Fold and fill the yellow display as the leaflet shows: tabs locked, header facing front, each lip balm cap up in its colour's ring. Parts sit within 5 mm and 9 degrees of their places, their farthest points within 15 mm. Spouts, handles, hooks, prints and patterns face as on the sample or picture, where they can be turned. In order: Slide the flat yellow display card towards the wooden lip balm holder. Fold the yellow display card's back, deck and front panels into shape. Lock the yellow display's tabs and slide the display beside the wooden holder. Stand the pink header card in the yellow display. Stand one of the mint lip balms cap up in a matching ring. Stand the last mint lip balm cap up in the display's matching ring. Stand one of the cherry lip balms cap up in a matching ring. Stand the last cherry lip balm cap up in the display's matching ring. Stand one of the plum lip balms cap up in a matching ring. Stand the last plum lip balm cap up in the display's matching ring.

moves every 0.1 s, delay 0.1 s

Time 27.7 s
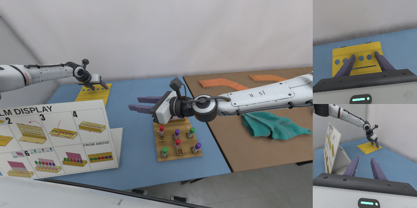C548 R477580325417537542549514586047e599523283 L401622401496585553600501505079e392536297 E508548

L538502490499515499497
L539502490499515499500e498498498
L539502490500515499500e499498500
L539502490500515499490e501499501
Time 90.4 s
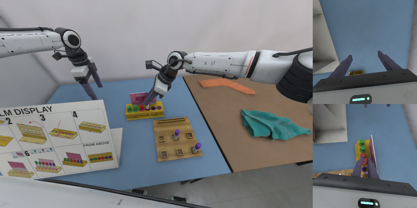C548 R486602345450587506512500599018e575528293 L419598360499600502487498599102e388519291 E508548

R501510501
R500513500
R500517500
R500518500
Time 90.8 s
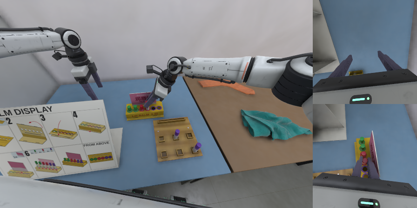C548 R486608345450587506512500599018e575531294 L419598360499600502487498599102e388519291 E508548

R500516500500500500507
R500509499
R500503500
hold
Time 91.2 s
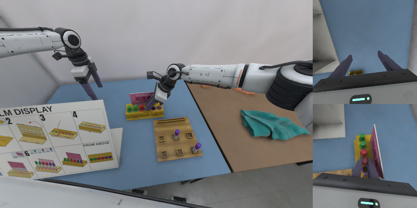C548 R486612345450587506512500599025e574534294 L419598360499600502487498599102e388519291 E508548

hold
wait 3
R508491499
R517482496e517483495
R526477488e528479491
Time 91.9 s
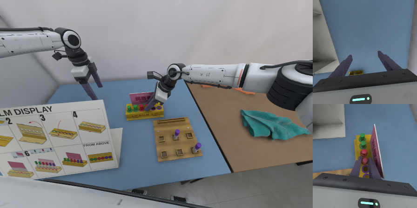C548 R487611345450587506512500599025e576533293 L419598360499600501487498599102e388519291 E508548

R532479477e537479486
R533486466
R532493459
R531496456
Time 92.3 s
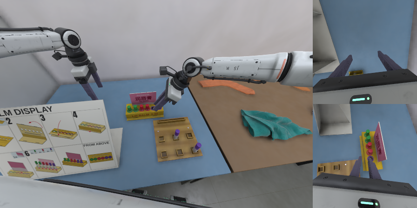C548 R501602333450586507513500599025e595522285 L419598360499600501487498599102e388519291 E508548

R531497456
R531497456
R530497458
R524498466499499499500
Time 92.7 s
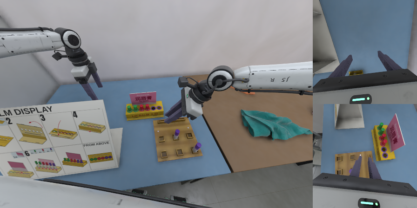C548 R515600314450586507513499599025e612518271 L419598360499600501487498599102e388519291 E508548

R517499476
R509500488
R503501496
hold
